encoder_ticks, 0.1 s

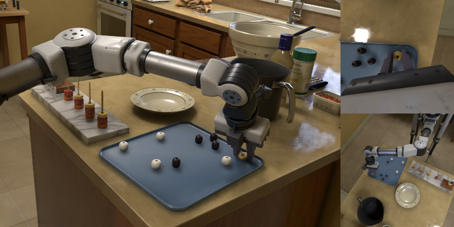R joints -7 105 95 79 102 85 -86, 841 -296 22, 45 11 -89, 23 -97 0, 24. Torso joints 565. Camera 142 -720 466, 66 63 -41, 71 -70 7
1966,3242,3133,2949,3208,3020,1069,24,565

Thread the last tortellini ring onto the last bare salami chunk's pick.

1945,3265,3111,2962,3189,3028,1099,23,565
